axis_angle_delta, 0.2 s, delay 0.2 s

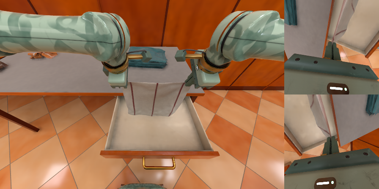R 510 -188 962, 41 1 -91, 91 -1 41, 3. L 515 70 960, 42 0 -91, -91 1 -42, 2. Base. Head 0 48. Camera 218 0 1214, 67 0 -74, 0 -100 0

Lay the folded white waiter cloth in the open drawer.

right position: 0.6 -1.8 -1.2; rotation: 0.03 0.98 -0.19 1.5; gripper: 0.5
left position: 0.6 -1.9 -1.2; rotation: 0.05 1.00 0.03 1.7; gripper: 0.0
base: 0.0 0.0 0.0
